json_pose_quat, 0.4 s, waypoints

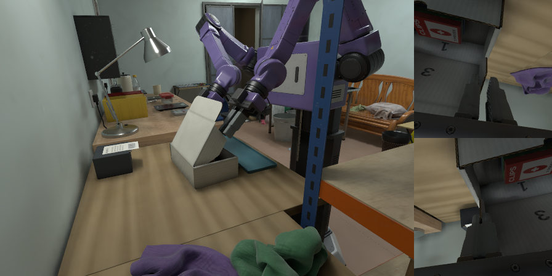R 521 -52 135, 71 -6 -70, 11 99 3, 2. L 521 154 151, 71 -5 -70, 4 100 -2, 15. Base. Camera 850 636 340, -45 -83 -33, -86 50 -6
{"right": {"position": [0.521, -0.052, 0.135], "rotation": [0.386, 0.058, 0.921, -0.010], "gripper": 0.002}, "left": {"position": [0.521, 0.154, 0.151], "rotation": [0.384, 0.017, 0.923, -0.017], "gripper": 0.015}, "base": [0.000, 0.000, 0.000]}

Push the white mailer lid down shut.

{"right": {"position": [0.521, -0.051, 0.134], "rotation": [0.387, 0.058, 0.920, -0.010], "gripper": 0.000}, "left": {"position": [0.562, 0.184, 0.170], "rotation": [0.288, 0.264, 0.920, -0.010]}}
